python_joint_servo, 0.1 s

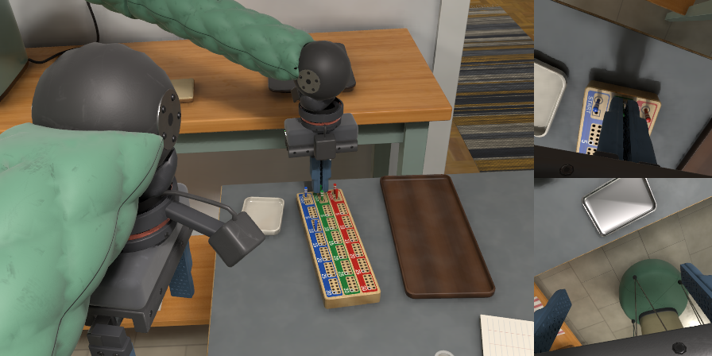R joints 74 21 -80 111 -103 99 -92, 634 95 246, 0 0 -100, 0 -100 0, 110. L joints 44 69 -60 92 74 -77 128, 711 606 42, -1 0 -100, 96 29 -1, 3. Torso joints 776. Camera 799 -199 626, -18 80 -57, 98 18 -5
right.servo_j([1.292, 0.367, -1.396, 1.942, -1.796, 1.728, -1.607])
right.gripper.move(0.110)
left.servo_j([0.773, 1.212, -1.050, 1.609, 1.298, -1.341, 2.226])
left.gripper.move(0.003)
torso.move(0.776)

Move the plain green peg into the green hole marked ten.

left.servo_j([0.779, 1.220, -1.043, 1.621, 1.304, -1.354, 2.228])
left.gripper.move(0.000)
